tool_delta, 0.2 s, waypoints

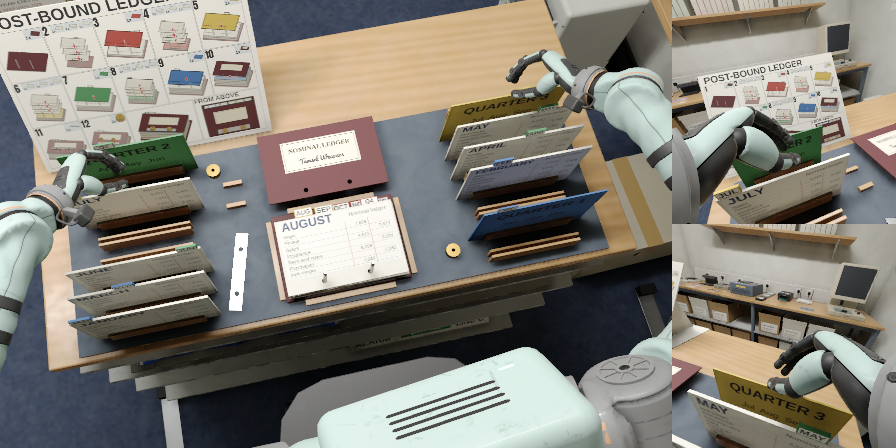R 306 958 576, -63 78 1, -12 -11 99, 14, tips 13 26 105, 18 53 105, 3 53 105. L -326 938 402, 57 78 25, 29 9 -95, 13, tips 13 -27 105, 18 -52 105, 4 -53 106. Base. Camera 1132, 1 95 33, 100 -1 0

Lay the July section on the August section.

R500500500500500500501t499500500i500500500m500500500 L475502512500500500501t500501500i500500500m500500499 B500501500
